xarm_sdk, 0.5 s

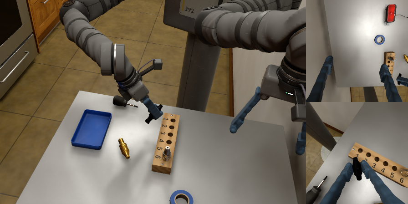R 465 14 82, -36 37 -86, 57 81 11, 22. L 589 340 281, 0 0 -100, 11 -99 0, 124. Camera 1099 304 759, -67 -31 -68, -48 88 7
right.set_servo_cartesian([465.2, 13.9, 82.3, 172.8, -30.4, 148.6])
right.set_gripper_position(151)
left.set_servo_cartesian([589.3, 340.2, 281.0, -180.0, 0.0, 6.6])
left.set_gripper_position(850)

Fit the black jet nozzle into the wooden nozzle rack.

right.set_servo_cartesian([463.8, 47.8, 98.7, 171.9, -54.3, 142.9])
right.set_gripper_position(1)
